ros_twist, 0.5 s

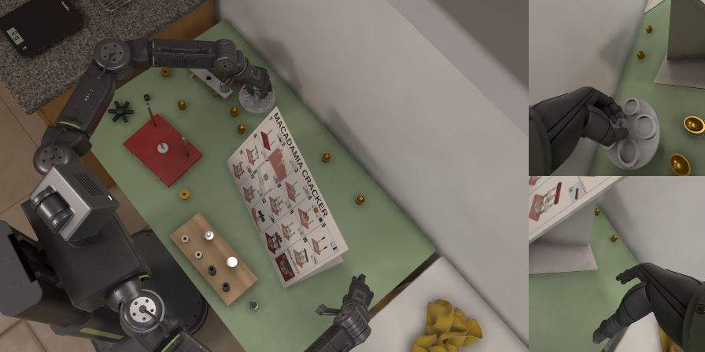R 545 -426 82, 0 0 -100, 87 50 1, 81, tips 13 -11 103, 19 87 105, 5 90 105, -8 34 55, -17 33 50. L 655 213 94, 0 0 -100, -80 61 0, 13, tips 12 -25 104, 21 -51 105, 5 -52 105, -8 -35 47, -18 -35 43. Base. Camera 204 -409 1550, 21 25 -94, 84 -54 4

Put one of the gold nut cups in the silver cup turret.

right_twist: {linear: {x: 0.000, y: -0.001, z: 0.000}, angular: {x: 0.00, y: 0.00, z: 0.00}}
right_gripper: {position: 0.081}
right_thumb: {thumb_x: 0.000, thumb_y: 0.000, thumb_z: 0.000}
right_index: {index_x: 0.000, index_y: 0.000, index_z: 0.000}
right_middle: {middle_x: 0.000, middle_y: 0.000, middle_z: 0.000}
right_ring: {ring_x: 0.000, ring_y: 0.000, ring_z: 0.000}
right_little: {little_x: 0.000, little_y: 0.000, little_z: 0.000}
left_twist: {linear: {x: -0.001, y: 0.001, z: 0.001}, angular: {x: 0.00, y: 0.00, z: 0.00}}
left_gripper: {position: 0.000}
left_thumb: {thumb_x: 0.003, thumb_y: 0.000, thumb_z: 0.000}
left_index: {index_x: 0.000, index_y: 0.000, index_z: 0.000}
left_middle: {middle_x: 0.000, middle_y: 0.000, middle_z: 0.000}
left_ring: {ring_x: -0.001, ring_y: -0.003, ring_z: -0.001}
left_little: {little_x: 0.000, little_y: 0.000, little_z: 0.000}
cmd_vel: {linear: {x: -0.008, y: -0.149}, angular: {z: 0.369}}
